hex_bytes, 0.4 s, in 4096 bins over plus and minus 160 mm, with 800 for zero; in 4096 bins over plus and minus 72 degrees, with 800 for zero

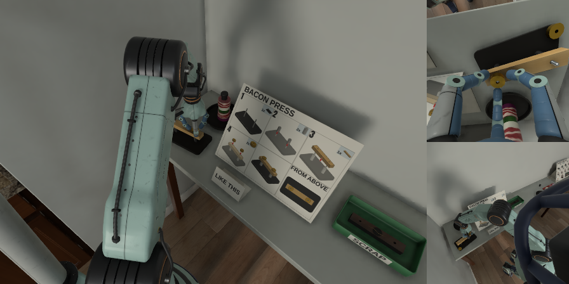R -79 729 698, 0 100 1, -14 -1 99, 36, tips 0 -26 147, 22 13 147, -23 13 146. Base. Camera 811, -1 76 65, 100 1 0

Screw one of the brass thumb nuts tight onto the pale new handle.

800800800805809250BF6800800800800800800800800800800800800
